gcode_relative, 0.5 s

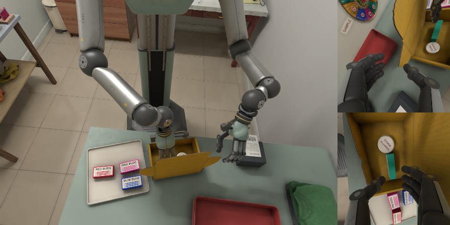R 579 10 125, 20 9 -97, 98 6 21, 37, tips 0 -28 145, 23 26 147, 0 26 147, -23 26 147. L 636 230 222, 56 -36 -75, -83 -33 -46, 43, tips 0 32 145, 23 -30 146, 0 -29 146, -23 -30 147. Base. Camera 883 -53 942, -53 9 -84, 9 99 6

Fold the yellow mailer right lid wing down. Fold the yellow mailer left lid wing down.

T1 G91 G1 X11.3 Y-84.0 Z69.8 A11.1 B-4.9 C-2.4 S39.5
T2 G91 G1 X0.0 Y-0.7 Z0.1 A0.0 B0.0 C0.0 S35.2
T2 M100 (thumb) 0.0 -2.6 -0.1
T2 M100 (index) 0.0 2.2 0.2
T2 M100 (middle) 0.0 1.8 -0.2
T2 M100 (ring) 0.0 2.6 0.2
